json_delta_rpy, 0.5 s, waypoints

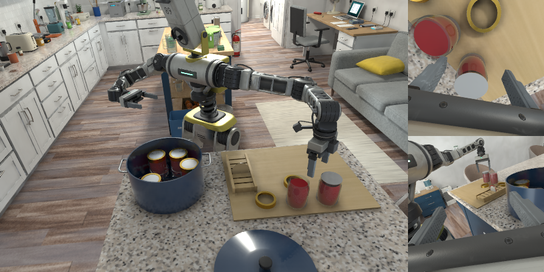R 298 -91 1130, -16 99 0, 99 16 1, 104. L 226 679 1047, 0 0 -100, -99 11 0, 91. Base. Camera 1036 888 1664, -64 -56 -53, -63 78 -7

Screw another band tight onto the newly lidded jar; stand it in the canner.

{"right": {"position": {"x": 0.0, "y": -0.2, "z": -0.3}}, "left": {"position": {"x": -7.6, "y": -75.7, "z": 2.8}, "rotation": {"roll": -0.4, "pitch": -0.1, "yaw": -13.0}}}
